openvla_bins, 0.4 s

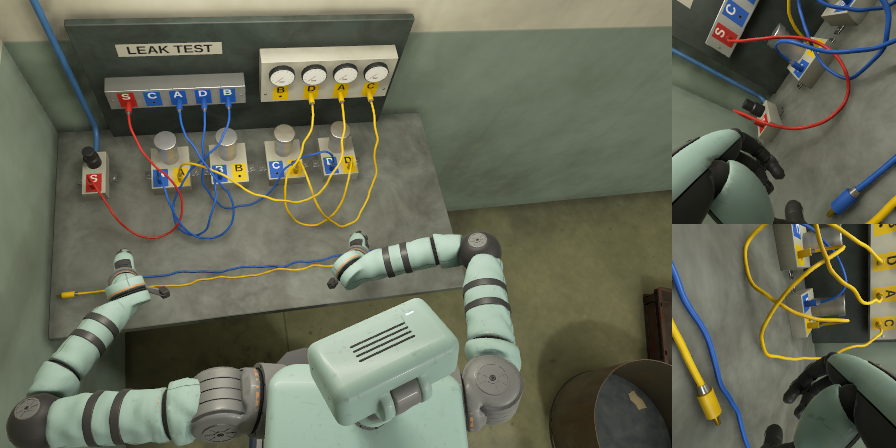R 83 71 1381, 43 28 86, -18 -90 38, 14, tips 14 21 91, 14 58 92, 5 36 62. L -510 116 1255, -36 35 87, 29 92 -25, 14, tips 14 -21 90, 14 -59 91, 5 -37 63. Base. Camera 1340, 14 -41 -90

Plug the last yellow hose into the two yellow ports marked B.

121 132 136 128 128 128 45 128 128 128 128 128 128 128 128 128 56 145 125 103 88 155 45 128 128 128 128 128 128 128 128 128 128 128 128
